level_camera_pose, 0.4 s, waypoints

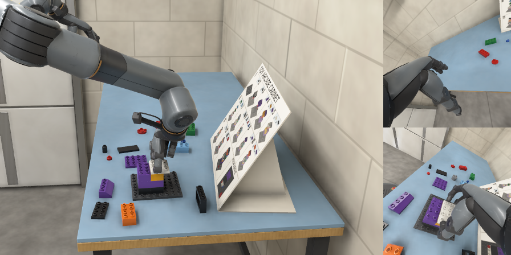R -79 546 1033, -20 98 -7, -4 6 100, 35, tips 17 11 112, 27 80 110, 6 45 63, -14 43 57. L -365 367 1512, 1 100 0, -79 0 -61, 96, tips 17 13 122, 29 -106 123, 6 -107 125, -18 -107 121. Base. Camera 617, 1 39 92, 100 -2 0
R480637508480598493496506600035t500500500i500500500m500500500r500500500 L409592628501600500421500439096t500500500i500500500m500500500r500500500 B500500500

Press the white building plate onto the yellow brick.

R480639508479598493496506600021t501516497i499486497 L410592628500600500421500439096 B500500501
